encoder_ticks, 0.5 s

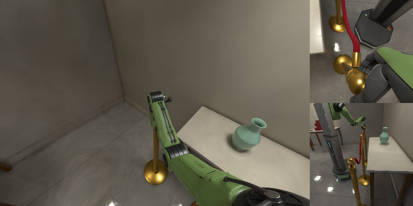R joints 38 -1 75 -113 -168, 604 -176 942, 59 -10 -80, -78 16 -60, 59, tips 15 10 125, 24 83 125, 7 83 126, -10 40 66. Torso joints 785. Base. Camera 130 -24 1547, 71 -21 -67, -28 -96 0
2477,2032,2906,763,134,59,15,10,125,24,83,125,7,83,126,-10,40,66,785,0,0,2048

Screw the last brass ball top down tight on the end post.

2474,2032,2909,762,134,50,15,14,125,24,78,125,7,78,126,-10,40,65,785,0,0,2048
